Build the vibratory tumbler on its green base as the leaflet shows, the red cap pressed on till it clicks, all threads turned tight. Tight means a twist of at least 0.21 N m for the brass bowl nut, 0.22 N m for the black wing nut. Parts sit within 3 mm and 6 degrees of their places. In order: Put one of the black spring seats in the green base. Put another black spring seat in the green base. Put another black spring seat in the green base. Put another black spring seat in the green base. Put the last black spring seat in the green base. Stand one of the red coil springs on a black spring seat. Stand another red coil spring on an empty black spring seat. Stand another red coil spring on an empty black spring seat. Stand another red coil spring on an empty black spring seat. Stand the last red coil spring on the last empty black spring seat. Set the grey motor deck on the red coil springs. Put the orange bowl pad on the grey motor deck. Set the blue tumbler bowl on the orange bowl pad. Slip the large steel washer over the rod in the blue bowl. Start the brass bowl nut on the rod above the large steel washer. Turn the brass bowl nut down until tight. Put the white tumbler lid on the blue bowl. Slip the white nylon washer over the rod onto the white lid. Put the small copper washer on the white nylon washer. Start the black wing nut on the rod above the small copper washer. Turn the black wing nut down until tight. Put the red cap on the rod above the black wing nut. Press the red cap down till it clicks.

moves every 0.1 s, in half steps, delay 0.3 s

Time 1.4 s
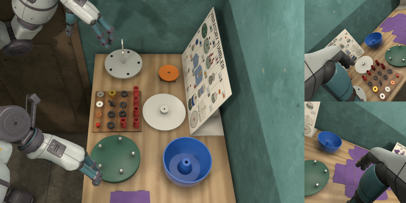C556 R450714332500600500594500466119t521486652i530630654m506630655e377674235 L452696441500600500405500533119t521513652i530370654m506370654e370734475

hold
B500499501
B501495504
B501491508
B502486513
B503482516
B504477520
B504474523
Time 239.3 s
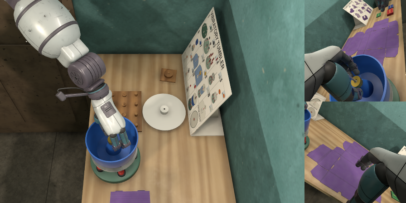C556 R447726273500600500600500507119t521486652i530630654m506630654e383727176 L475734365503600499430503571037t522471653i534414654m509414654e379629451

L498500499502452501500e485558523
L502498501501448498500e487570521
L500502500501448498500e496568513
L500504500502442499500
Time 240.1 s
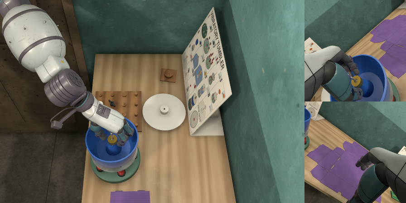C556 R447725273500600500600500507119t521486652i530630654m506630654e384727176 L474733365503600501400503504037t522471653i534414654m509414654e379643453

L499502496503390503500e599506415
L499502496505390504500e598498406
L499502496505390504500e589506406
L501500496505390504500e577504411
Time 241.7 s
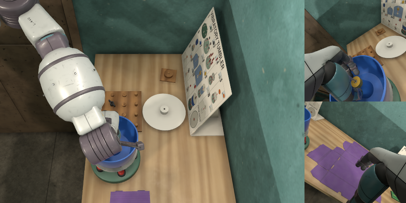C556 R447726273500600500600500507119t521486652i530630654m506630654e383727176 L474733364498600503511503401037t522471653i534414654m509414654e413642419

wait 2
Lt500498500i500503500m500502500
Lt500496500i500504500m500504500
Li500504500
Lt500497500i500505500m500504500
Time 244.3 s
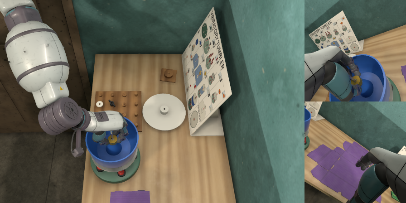C556 R447726273500600500600500507119t521486652i530630654m506630654e383727176 L474734365503600504405504470018t521462652i535422654m507425654e387633446

L502502501496554499500
L502502501496544499500
L502502501498542501500e504460489
L500502500499542502500
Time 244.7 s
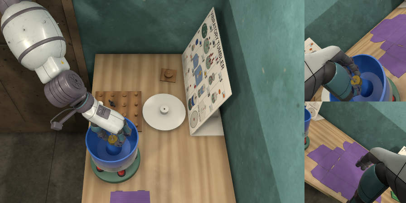C556 R447726273500600500600500507119t521486652i530630654m506630654e383726176 L474734365504600501404504529018t521462652i535422654m507425654e378630451

L502500499499538502500
L502500499500534500500e506492494
L502500499500532500500e493538515
L502500501498532501500
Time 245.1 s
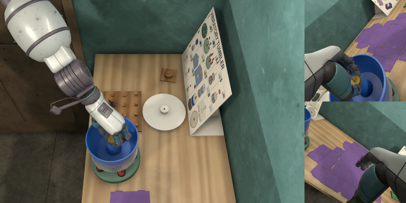C556 R447726273500600500600500507119t521486652i530630654m506630654e383726176 L474734365504600499418504557018t521462652i535422654m507425654e380622448

L502500499498534501500e488572526
L501500498500534500500i496520493m501515494
L501500498500532500500
L501500498500542500500
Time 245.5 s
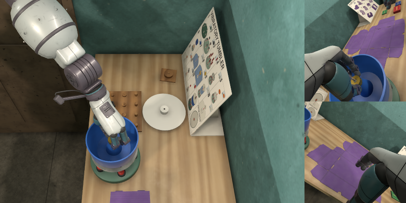C556 R447726273500600500600500507119t521486652i530630654m506630654e383727176 L475734365503600498434504575018t522462652i535422654m507425653e378632452

L501500498500556500500
L501500498499566502500e532548483
L501502496499576502500e550536467
L501502496499592502500
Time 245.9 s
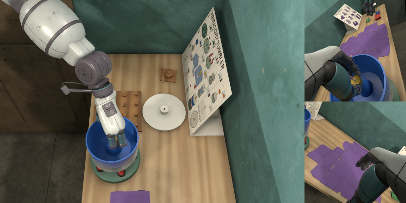C556 R447726273500600500600500507119t521486652i530630654m506630654e383727176 L475734365503600498458503591018t522462652i535422655m509425654e380643453

L499502496501606502500e586526430
L499502496501612502500t499465486i495521492m499513494e595514414
L499502498502608501500
L496500499504592501500t494465486i496522492m500510495e570502423
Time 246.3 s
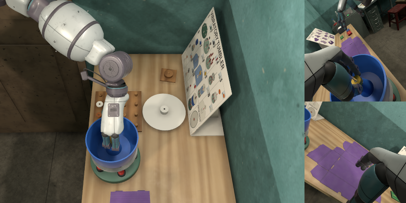C556 R447726273500600500600500507119t521486652i530630654m506630654e384727176 L475734365501600496517504598018t526462653i535421655m509426654e393651443

L496500501504566501500
L496500501504536501500t488466486i498524491m501506496
Lt485466486i498525491m500504497
hold
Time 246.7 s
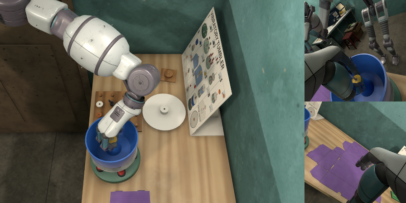C556 R448726273500600500600500507119t521486652i530630654m506630654e383726176 L475734364499600496577504564016t534462652i532419655m508431653e407652429

Lt496467486m500502499
hold
hold
L494500505502514501500
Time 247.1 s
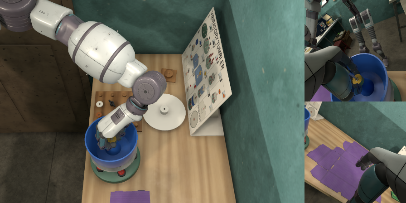C556 R447726273500600500600500507119t521486652i530630654m506630654e383726176 L475734364498600497582504557015t522460652i533418655m508432652e408652427

L494500505501528498500e513492485
L494500505501534498500
L494500505501534498500
L494500506501526498500t496467486i497527490m501500499
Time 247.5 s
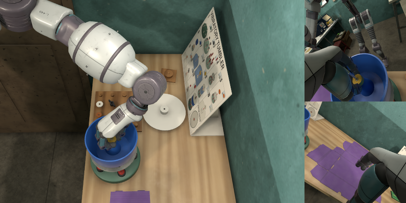C556 R447726273500600500600500507119t521486652i530630654m506630654e383727176 L475734364497600496585504553015t522461652i533418655m508432652e409652425

Lt501468487i497530489m500503500
Lt513475491i497522493m499510496
Lm499513494
Lt513482493i498514496m499516493
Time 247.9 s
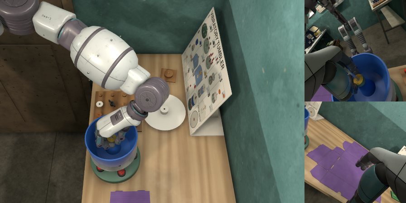C556 R447726272500600500600500507119t521486652i530630654m506630654e384727176 L474734363497600495593504536000t511447647i533426653m509432651e411652423

Lt510483493i499511497m498518492
L505506510504506499500t510482492i499512496
L505506512502518499500t510481492i498512495m498519491
L505506512502528501500i497513495m500519491e512494481
